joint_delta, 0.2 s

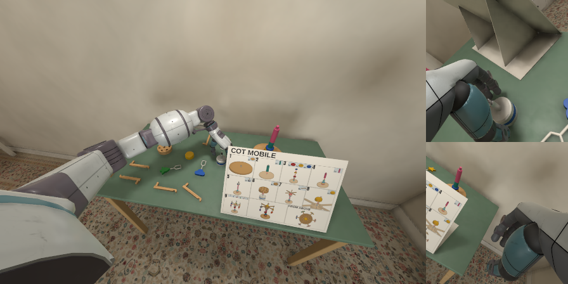R joints 73 84 -28 120 86 -70 12, 617 -409 362, 0 0 -100, 92 38 0, 38, tips 21 29 153, 34 87 154, 9 87 154. L joints 71 49 -43 90 93 -78 -65, 707 272 54, 1 0 -100, 0 100 0, 67, tips 21 -14 153, 34 -101 155, 9 -102 154. Torso joints 408. Base. Head 30 42. Camera 218 42 646, 64 37 -67, 50 -87 0

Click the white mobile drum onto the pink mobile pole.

Rt500500500i500500500m501500500 L490494498490493509488501t500500500i500500500m500500500 B500500500
